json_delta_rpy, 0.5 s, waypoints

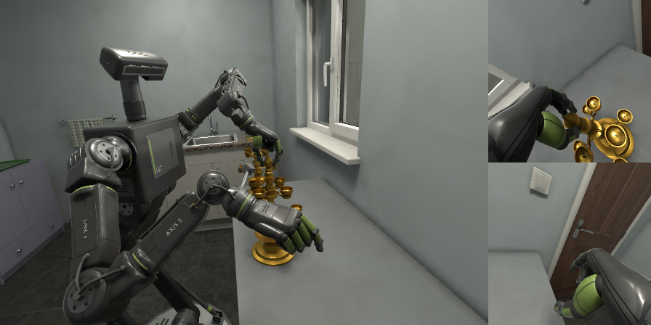R 553 -262 250, 43 16 -89, 86 -38 35, 41, tips 15 8 124, 15 85 125, 6 43 74, -10 40 66, -22 39 60. L 448 39 346, 0 0 -100, -97 -26 0, 22, tips 18 -30 124, 25 -66 126, 5 -66 125, -10 -43 56, -22 -42 50. Base. Camera 555 -708 572, -23 93 -28, 97 22 -8

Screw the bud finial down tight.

{"right": {"position": {"x": -0.1, "y": 0.1, "z": 0.1}, "thumb": {"thumb_x": 0.0, "thumb_y": 0.3, "thumb_z": 0.0}, "index": {"index_x": 0.0, "index_y": 0.2, "index_z": 0.0}, "middle": {"middle_x": -0.2, "middle_y": 0.2, "middle_z": -0.4}, "ring": {"ring_x": -0.1, "ring_y": -0.1, "ring_z": -0.6}, "little": {"little_x": 0.2, "little_y": 0.0, "little_z": 0.1}}, "left": {"position": {"x": -0.7, "y": 0.2, "z": -0.1}, "rotation": {"roll": -0.1, "pitch": 0.1, "yaw": -0.7}, "grip": 0.51, "thumb": {"thumb_x": -2.1, "thumb_y": 14.5, "thumb_z": 0.2}, "index": {"index_x": -0.3, "index_y": -13.3, "index_z": -0.2}, "middle": {"middle_x": 0.5, "middle_y": -14.3, "middle_z": 0.2}, "ring": {"ring_x": 0.0, "ring_y": 1.5, "ring_z": 4.0}, "little": {"little_x": 0.5, "little_y": 1.5, "little_z": 3.0}}}
